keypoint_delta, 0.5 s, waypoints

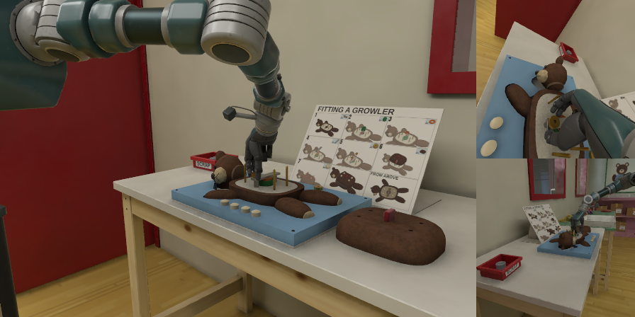R 41 238 964, -1 100 -2, -22 2 98, 35, tips 15 21 125, 24 71 126, 6 72 125, -10 40 66, -22 39 59. Base. Camera 308, 0 20 98, 100 2 0

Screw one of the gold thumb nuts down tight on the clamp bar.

R501499501544500531457499468t500500500i500500500r500500500l500500500 B500500500
